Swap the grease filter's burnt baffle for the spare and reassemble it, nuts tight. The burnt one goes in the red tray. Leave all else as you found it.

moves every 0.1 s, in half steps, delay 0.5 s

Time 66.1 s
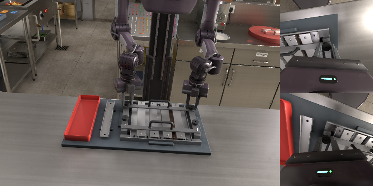C532 R497674502500600500589500546028e483616589 L572674501500600500599500488028e594615581

R500498500500390500500 L499498502500390500500
R500498500500388500500 L499498502500390500500
R500498500500388500500 L499498502500390500500
R500498500500390500500 L497498500500388500500
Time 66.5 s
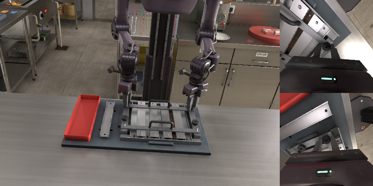C532 R497674502500600500524500597028e484616591 L572674501500600500574500567028e595616585

R500500500500390500500 L497498500500388500500
R500498500500388500500 L497498500500390500500
R500498500500388500500 L498498499500390500500
R500498500500390500500 L498498499500390500500
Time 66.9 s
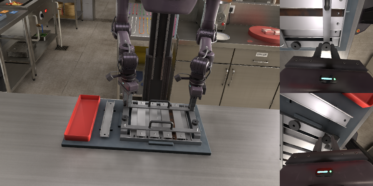C532 R497673502500600500452500588028e484616592 L572674501500600500509500600028e596616588

R500498500500390500500 L498498499500390500500
R500500500500390500500 L498498499500390500500e496500476
R501500498500390500500e504498467 L498498499500390500500
R500500500500390500500 L500498500500388500500
